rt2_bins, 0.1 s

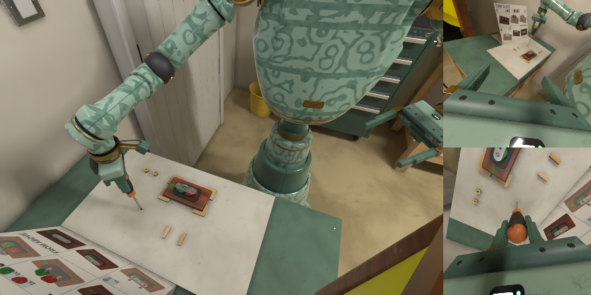R 428 -503 180, 0 -1 -100, 87 49 0, 34. L 302 144 306, 34 -86 -39, -92 -38 5, 110. Base. Camera 725 -185 709, -65 -11 -75, -15 99 -1

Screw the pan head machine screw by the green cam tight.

0 128 128 128 128 128 128 200 128 128 128 128 128 128 0 128 128 128
